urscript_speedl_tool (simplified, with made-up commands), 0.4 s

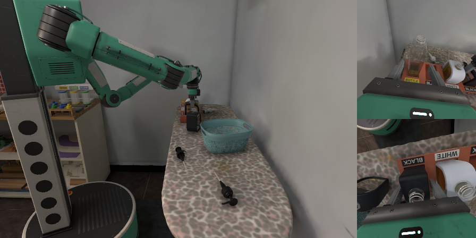R 78 379 1204, 0 100 0, 4 0 100, 71. L 16 295 1477, 91 42 -3, -3 0 -100, 67. Base. Camera 1170, 0 35 94, 100 1 0

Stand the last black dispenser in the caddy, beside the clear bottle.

right: speedl(in_tool([0.001, 0.001, -0.027, 0.00, 0.00, 0.00]), a=5)
right: rq_move(91)
left: speedl(in_tool([0.000, 0.000, 0.000, 0.00, 0.00, 0.00]), a=5)
left: rq_move(99)
set_base([0.000, 0.000, 0.000])
